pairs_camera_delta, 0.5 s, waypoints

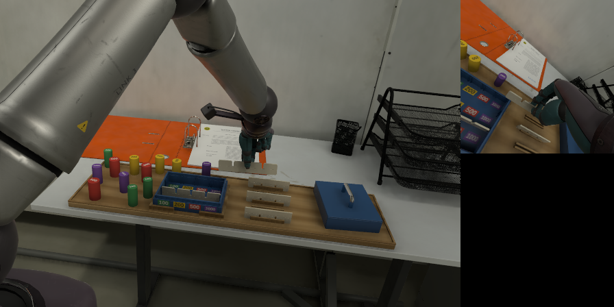R 43 22 935, -4 86 51, 11 -51 86, 0, tips 15 41 124, 23 53 126, 5 53 124, -10 40 58, -21 40 53. Base. Camera 538, 8 -89 -44

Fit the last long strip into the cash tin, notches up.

position x=-120 y=-3 z=-12 rotation rx=-0.4 ry=+1.2 rz=-2.4 thumb thumb_x=+6 thumb_y=+35 thumb_z=-20 index index_x=-4 index_y=-19 index_z=-10 middle middle_x=-1 middle_y=-16 middle_z=-10 ring ring_x=+0 ring_y=+1 ring_z=-1 little little_x=+0 little_y=+1 little_z=-1 | base forward=+0 left=+0 turn_left=+0.0
